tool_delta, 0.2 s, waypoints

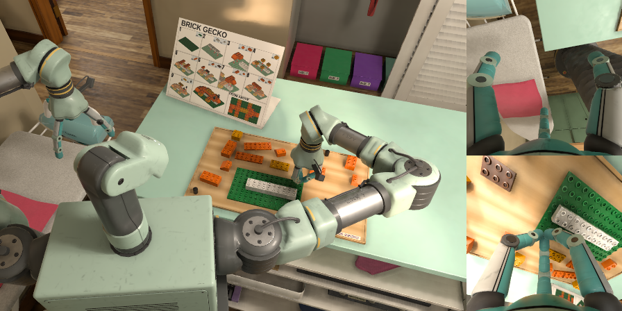R 225 905 685, 0 100 0, -96 0 28, 2, tips 0 -10 146, 8 3 146, -7 4 146. L -410 734 701, 0 100 0, 100 0 7, 142, tips 0 82 147, 71 -41 147, -71 -41 147. Base. Camera 970, 1 76 65, 100 -2 0

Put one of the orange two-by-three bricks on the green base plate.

R421447506500500502545t500479500i519511501m480513501 L501501501 B501500500
